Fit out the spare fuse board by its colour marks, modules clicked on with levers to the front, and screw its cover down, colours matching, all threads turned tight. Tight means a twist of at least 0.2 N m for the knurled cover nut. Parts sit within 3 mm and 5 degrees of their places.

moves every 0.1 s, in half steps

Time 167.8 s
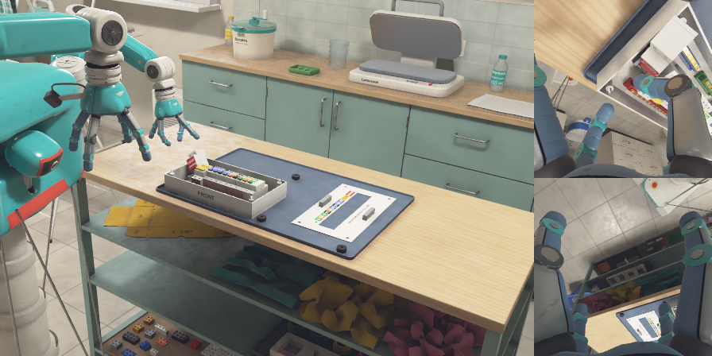C524 R435598495500600500526500596126t500427623i572500623m500572623r428500623e387546444 L440655664517598489557499582033t500523623i595500609m500477623r404500608e371577694

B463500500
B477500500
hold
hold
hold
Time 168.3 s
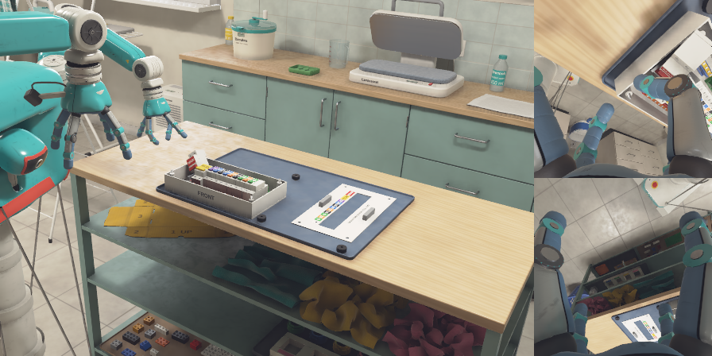C524 R429599497500600500526500596126t500427623i572500623m500572623r428500623e377546447 L433655665517598489557499582033t500523623i596500608m500477623r404500608e361577697

hold
hold
hold
hold
L510502503508518497500t500507500m500492500
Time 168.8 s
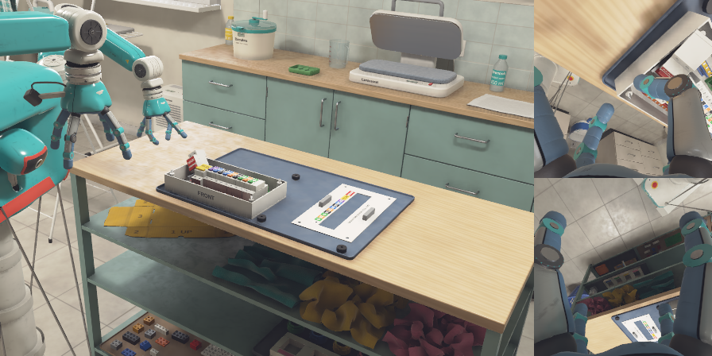C524 R429598497500600500526500596126t500427623i572500623m500572623r428500623e377546447 L433655665517598489557499582033t500523623i596500608m500477623r404500608e361577697

L519504507518536496500
L528508510524550492500
L533510510526558489500
L532512512528562485500
L531512514525562482500e518502500
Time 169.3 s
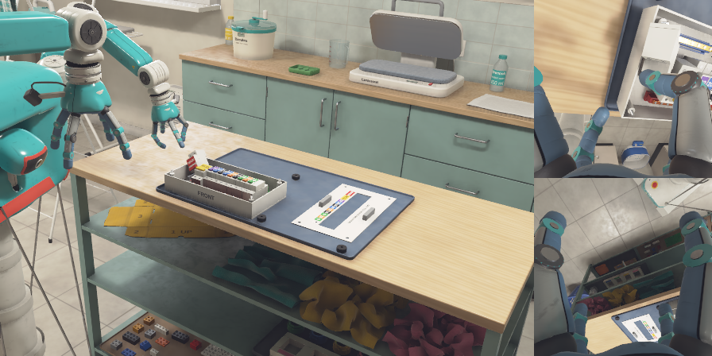C524 R429598497500600500526500596126t500427623i572500623m500572623r428500623e377546447 L441659669525597502589476538048t500530623i596500608m500469623r404500608e370575698

L531512514522562480500e506504501
L533510515521562477500e499504502
L531510514518562473500
L531510514513562471500
L527510514508554475500
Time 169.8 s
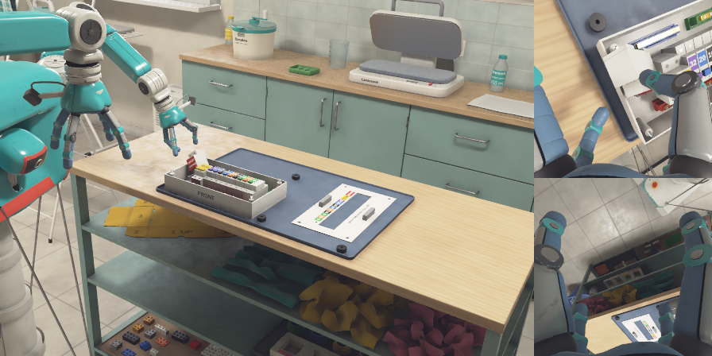C524 R428598497500600500526500596126t500427623i572500623m500572623r428500623e377546447 L451662672547588496586453479048t500530623i596500608m500469623r404500608e370576698

L521508511506542480500
L512504506502524488500
hold
hold
hold
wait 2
